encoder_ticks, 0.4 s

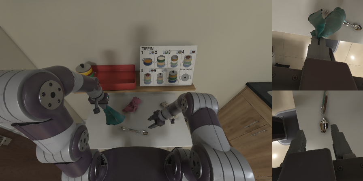R joints 7 -6 81 83 54 40 -144, 339 -113 233, -1 53 -85, 100 0 -1, 51. L joints 2 15 -16 139 0 34 -2, 371 192 414, 13 1 -99, 0 -100 -1, 2. Torso joints 825. Base. Head 0 48. Camera 21 -13 949, 67 0 -74, 0 -100 -1
2124,1985,2967,2989,2658,2501,413,51,2074,2218,1862,3631,2049,2440,2021,2,825,0,0,2048,2047,2594

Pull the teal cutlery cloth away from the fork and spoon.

2133,1988,2967,2987,2654,2505,407,51,2065,2218,1861,3629,2046,2444,2034,0,825,-5,91,2047,2047,2594
